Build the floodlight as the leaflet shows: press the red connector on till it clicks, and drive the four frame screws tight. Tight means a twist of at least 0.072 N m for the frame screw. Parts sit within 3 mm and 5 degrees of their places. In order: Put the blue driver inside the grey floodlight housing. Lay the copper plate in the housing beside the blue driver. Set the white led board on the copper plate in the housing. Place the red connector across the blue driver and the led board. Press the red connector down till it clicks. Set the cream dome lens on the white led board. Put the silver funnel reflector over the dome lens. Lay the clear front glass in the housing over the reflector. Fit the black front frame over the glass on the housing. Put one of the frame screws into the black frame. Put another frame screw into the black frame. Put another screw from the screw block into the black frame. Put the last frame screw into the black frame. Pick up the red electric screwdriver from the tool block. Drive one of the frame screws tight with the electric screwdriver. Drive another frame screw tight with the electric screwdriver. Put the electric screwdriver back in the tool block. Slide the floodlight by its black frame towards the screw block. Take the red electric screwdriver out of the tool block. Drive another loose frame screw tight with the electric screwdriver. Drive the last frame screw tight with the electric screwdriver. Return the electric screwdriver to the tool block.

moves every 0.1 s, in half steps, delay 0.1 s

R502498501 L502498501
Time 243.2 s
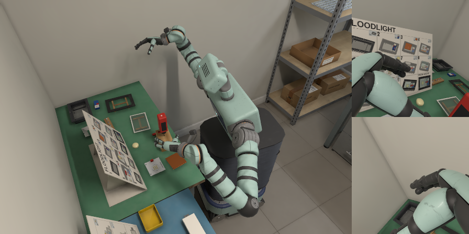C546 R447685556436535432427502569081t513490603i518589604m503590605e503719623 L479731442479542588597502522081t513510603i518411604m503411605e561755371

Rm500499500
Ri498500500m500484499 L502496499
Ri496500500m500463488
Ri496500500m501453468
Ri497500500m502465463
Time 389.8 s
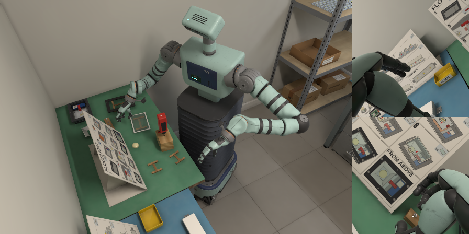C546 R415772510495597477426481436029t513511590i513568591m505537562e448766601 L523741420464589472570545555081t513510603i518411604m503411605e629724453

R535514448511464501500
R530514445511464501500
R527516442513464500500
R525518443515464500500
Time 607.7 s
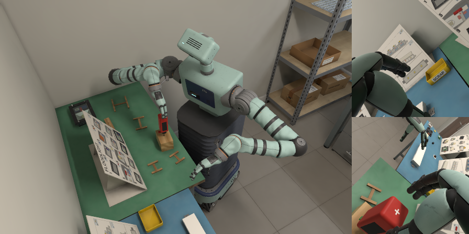C546 R472731485498600501533502406062t513502604i518577606m503576605e409717543 L515756409462589476574545550081t513510603i518411604m503411605e623737431

hold
R500514500498498501500
R499532498
R500540500498500499500
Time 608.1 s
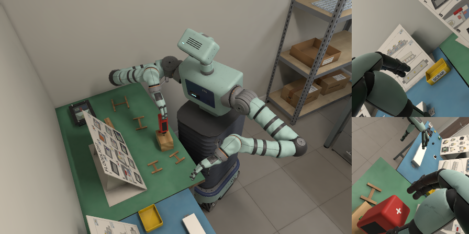C546 R472733484498600500534501406062t513502604i518577606m503576605e409718544 L515756409462589476574545550081t513510603i518411604m503411605e623737431

R501540502e504550507
R501540504e506548505
R501540504e506542507
R501536502e507538508
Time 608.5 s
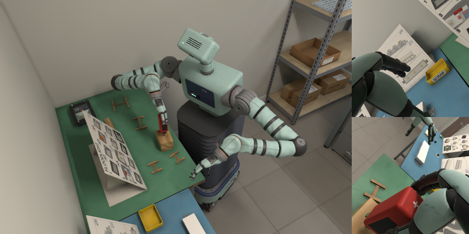C546 R472743484499600500534500406062t513502604i518577606m503576605e409728545 L515756409462589476574545550081t513510603i518411604m503411605e623737431

R501528502e507532508
R501516504
hold
R501498502
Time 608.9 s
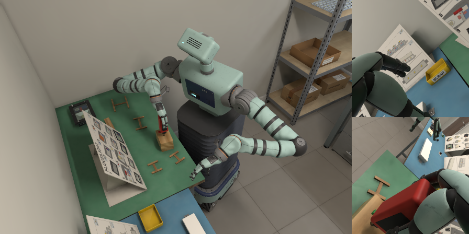C546 R472748484499600499534500406062t513502604i518577606m503576605e410735547 L515756409462589476574545550081t513510603i518411604m503411605e623737431

Rt500503500i500499500m500497500
Rt500506500i500497500m500495500
Rm500495500
Rt500505500i500496500m500495500
Rt500505500i500497500m500495500
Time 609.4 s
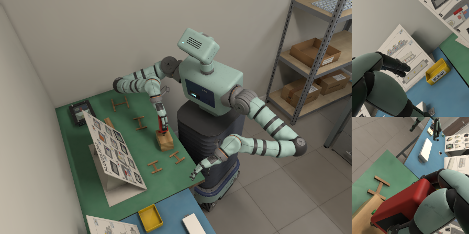C546 R472749484499600499534500406053t513507604i518574606m503572605e410735547 L515756409462589476574545550081t513510603i518411604m503411605e623737431

Ri500496500m500495500
Rt500504500i500496500m500495500
Rt500504500i500496500m500495500
Rt500504500i500496500m500495500
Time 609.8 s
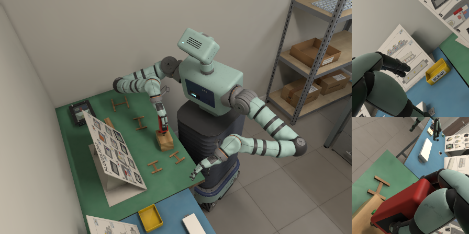C546 R472748484499600499534500406042t513512604i518569606m503565606e410735547 L515756409462589476574545550081t513510603i518411604m503411605e623737431

Rt500499500i500495500m500499500
Ri500495500
Ri500494500
Ri500494500
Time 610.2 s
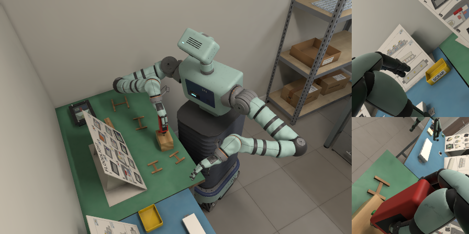C546 R472748484499600499534500406041t513511605i518563606m503564606e410735547 L515756409462589476574545550081t513510603i518411604m503411605e623737431

Rt500506499i500496499m500498499
Rt501518498i499491498m500494499
Rt502527494i499485496m500491498
Rt502528493i499483495
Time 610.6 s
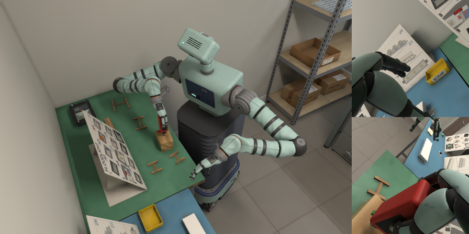C546 R472749484499600499534500406037t513513604i518562606m503563605e410735547 L515756409462589476574545550081t513510603i518411604m503411605e623737431

Rt502528492i500481494m500489497
hold
Ri499481495
hold
R501494502
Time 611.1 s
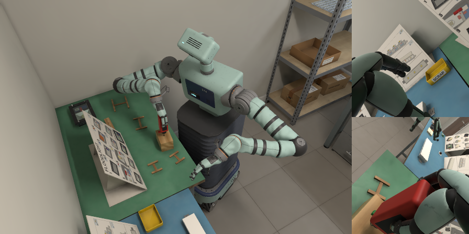C546 R472749484499600499534500406036t512513604i518561605m503562605e410735547 L515756409462589476574545550081t513510603i518411604m503411605e623737431

R501474502
R501450504
R501436504
R501428502501500502500e494444485
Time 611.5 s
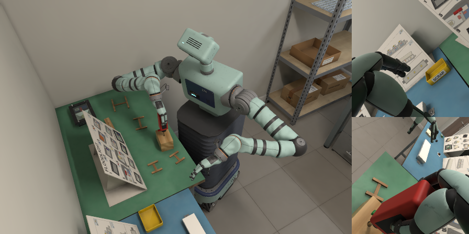C546 R472744484499600499534500406036t512513604i517562605m503562605e409729546 L515756409462589476574545550081t513510603i518411604m503411605e623737431

R497422503
R490424509500504500500
R466446527499518498500
R442474544499532498500
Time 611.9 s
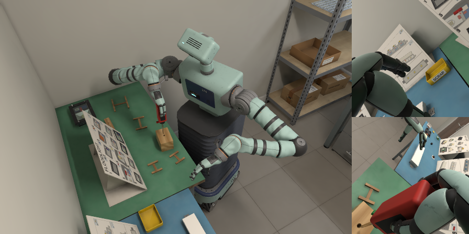C546 R471728485498600500532500405036t512513604i517562605m503562605e408715545 L515756409462589476574545550081t513510603i518411604m503411605e623737431

R431488554500536500500e492488598
R429494555500538500500
R429496550502538499500
R431494548502538499500
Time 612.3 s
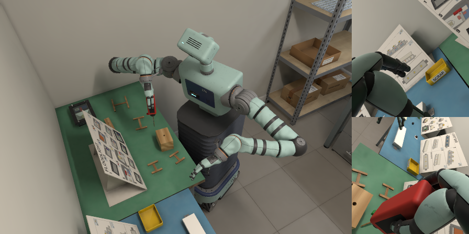C546 R456725495499600499506499400036t512513604i517562605m503562605e407711566 L515756409462589476574545550081t513510603i518411604m503411605e623737431

R430494546501538502500e524484595
R428496545501538502500
R425498541502538499500
R424498539502538501500e536478571
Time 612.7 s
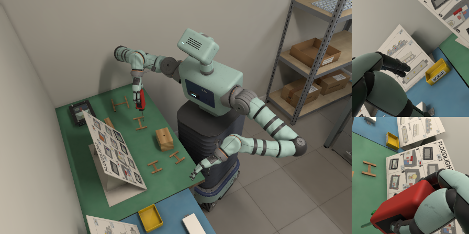C546 R438724506500600500474500403036t512513604i517562605m503562605e415705594 L515756409462589476574545550081t513510603i518411604m503411605e623737431

R423498535501538502500e527494550
R422500532501538502500e516510533
R419502528501538502500e508518521
R418500525501538502500e503516511
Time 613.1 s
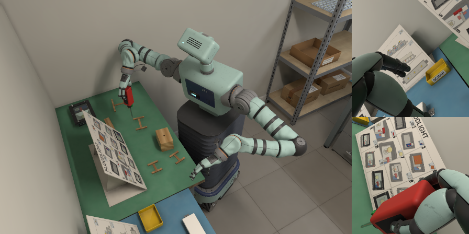C546 R423724512500600500451500413036t512513604i517562605m503562605e418705601 L515756409462589476574545550081t513510603i518411604m503411605e623737431

R417500523501538502500
R419502522501538502500
R419502522501538502500
R417502523501538502500
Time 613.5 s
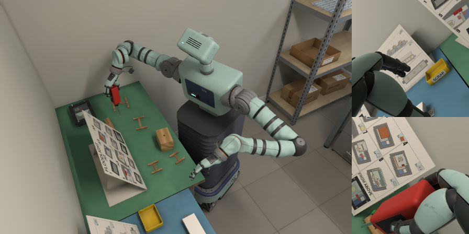C546 R405725517501600500428500430036t512513604i517562605m503562605e419708603 L515756409462589476574545550081t513510603i518411604m503411605e623737431

R416502521501538502500e501482496
R418502520501538502500e499478490
R416502521501538502500e493486483
R414502519501538502500e482510474
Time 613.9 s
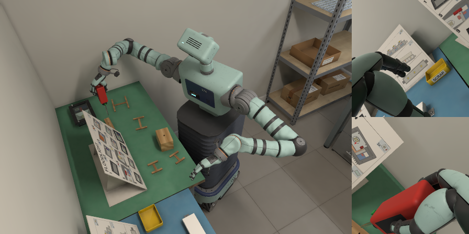C546 R386726521501600500411501454036t513513604i517562605m503562605e420704602 L515756409462589476574545550081t513510603i518411604m503411605e623737431

R406500515501538502500e468536455
R400502507501538502500e463546440
R397504497501534502500e464544429
R397504491501530502500e467540418
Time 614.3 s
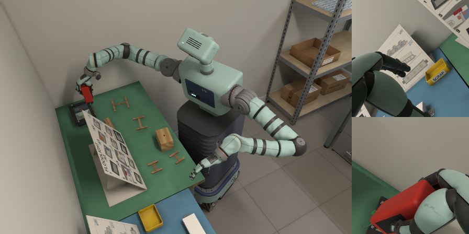C546 R362727524502600499401502484036t512513604i517562605m503562605e412711589 L515756409462589476574545550081t513510603i518411604m503411605e623737431

R407510490501528504500e473536416
R422518490503522503500t501528493i500481495e478526421
R452526491503514503500
R482530497501506504500
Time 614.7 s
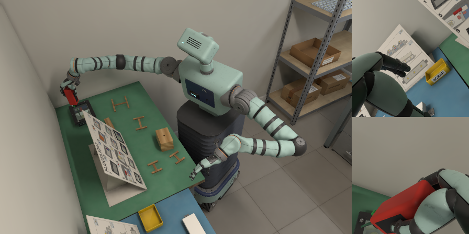C546 R342731521503600500400503503036t512513604i517562605m503562605e408717574 L515756409462589476574545550081t513510603i518411604m503411605e623737431

R498518501
hold
hold
R504496499
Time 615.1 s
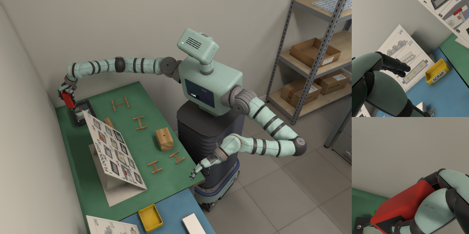C546 R341735521501600500400501504036t511513604i518561605m503562605e408718575 L515756409462589476574545550081t513510603i518411604m503411605e623737431

hold
R504498499
R505502496500502500500
R505502496
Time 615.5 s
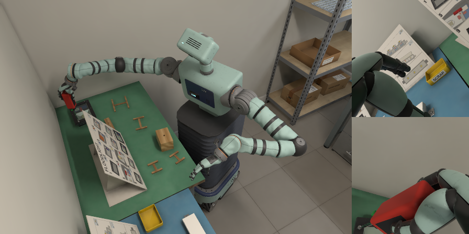C546 R341736521501600500400501504036t511513604i518561605m503562605e408719574 L515756409462589476574545550081t513510603i518411604m503411605e623737431

R504500499
R502500501500502500500
R503500503
R503502503500502500500t503529492i500482495
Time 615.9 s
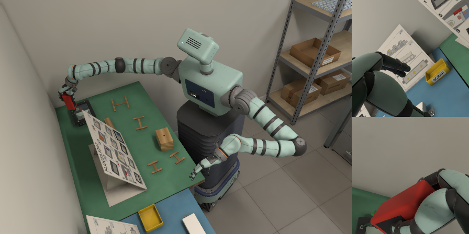C546 R341737520501600500400501506036t511513604i518561605m503562605e408719574 L515756409462589476574545550081t513510603i518411604m503411605e623737431

R502502501
R502502499502502499500
hold
hold
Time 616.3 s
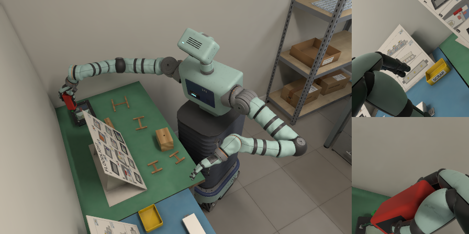C546 R341737520501600501400501507036t511513604i518561605m503562605e408719574 L515756409462589476574545550081t513510603i518411604m503411605e623737431

hold
hold
hold
Rt504529492
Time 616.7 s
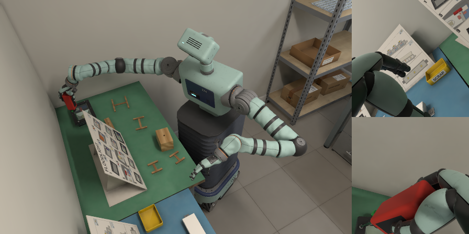C546 R341737520501600501400501507036t511513604i518561605m503562605e407719574 L515756409462589476574545550081t513510603i518411604m503411605e623737431

hold
R502502501
hold
hold
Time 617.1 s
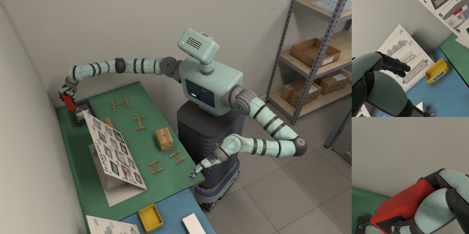C546 R341737520501600501400501507036t512513604i518561605m503562605e408719574 L515756409462589476574545550081t513510603i518411604m503411605e623737431

hold
R501506502
R501508502
hold
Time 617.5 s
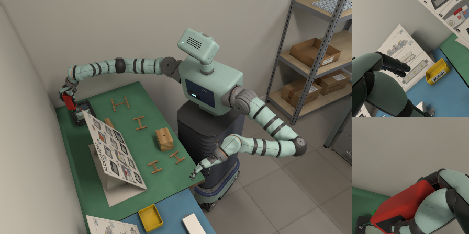C546 R341738520501600501400501507036t512513604i518561605m503562605e408719574 L515756409462589476574545550081t513510603i518411604m503411605e623737431

R500508500
R500510500499502498500
Rt505529492
R501510502
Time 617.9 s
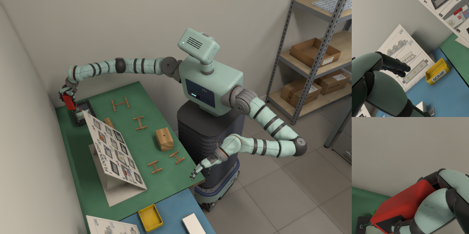C546 R341738520501600501400501508036t512513604i518561605m503562605e407719574 L515756409462589476574545550081t513510603i518411604m503411605e623737431

R499498502500500500500
hold
hold
hold
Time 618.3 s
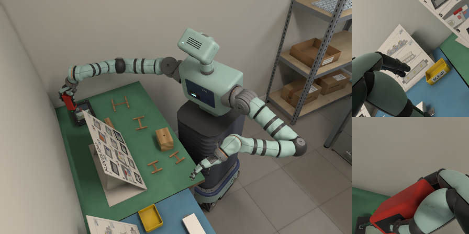C546 R341738520501600501400501508036t514513605i518561605m503562605e407719574 L515756409462589476574545550081t513510603i518411604m503411605e623737431

hold
R502498501t501529492
hold
hold
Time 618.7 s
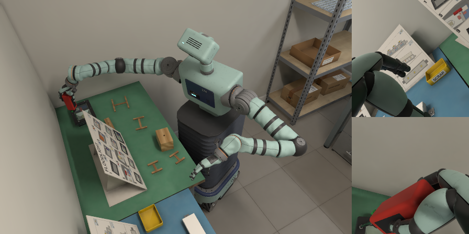C546 R341738520501600501400501508036t514513605i518561605m503562605e407719574 L515756409462589476574545550081t513510603i518411604m503411605e623737431

R502500501
R502502501
hold
hold
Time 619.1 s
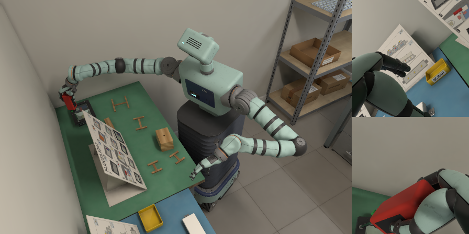C546 R341738520501600501400501508036t513513605i518561605m503562605e407719574 L515756409462589476574545550081t513510603i518411604m503411605e623737431

hold
R501504502
R501504502500502500500
hold
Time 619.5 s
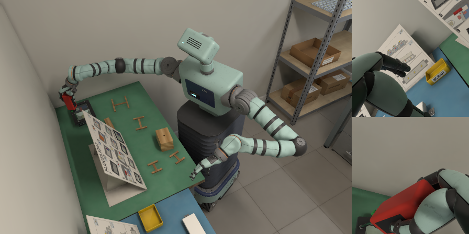C546 R341738520501600501400501508036t513513605i518561605m503562605e407719574 L515756409462589476574545550081t513510603i518411604m503411605e623737431

hold
hold
hold
hold
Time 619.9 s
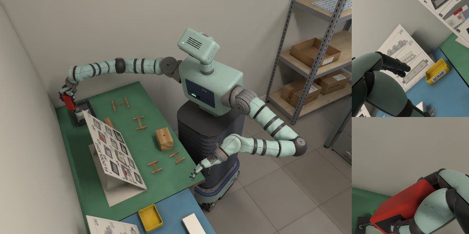C546 R341738520501600501400500509036t513513605i518561605m503562605e407719574 L515756409462589476574545550081t513510603i518411604m503411605e623737431

hold
hold
hold
hold
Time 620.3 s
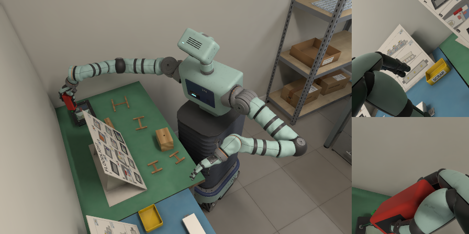C546 R341738520501600501400500509036t513513605i518561605m503562605e407719574 L515756409462589476574545550081t513510603i518411604m503411605e623737431

hold
R501502502500502500500
hold
R502504501
